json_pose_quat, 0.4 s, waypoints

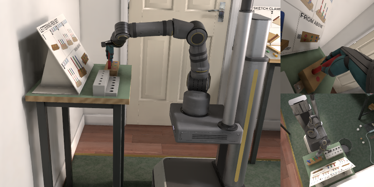R 488 -29 83, 9 -23 -97, 34 -91 25, 6, tips 10 31 103, 18 51 105, 2 48 105. Base. Camera 371 1404 472, -2 -93 -37, -100 1 4
{"arm": {"position": [0.488, -0.029, 0.083], "rotation": [0.122, 0.977, 0.174, 0.022], "gripper": 0.006, "thumb": [0.010, 0.031, 0.103], "index": [0.018, 0.051, 0.105], "middle": [0.002, 0.048, 0.105]}, "base": [0.000, 0.000, 0.000]}

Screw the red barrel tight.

{"arm": {"position": [0.489, -0.031, 0.086], "rotation": [0.122, 0.978, 0.170, 0.019], "gripper": 0.011, "thumb": [0.010, 0.028, 0.104], "index": [0.019, 0.053, 0.106], "middle": [0.002, 0.051, 0.106]}}
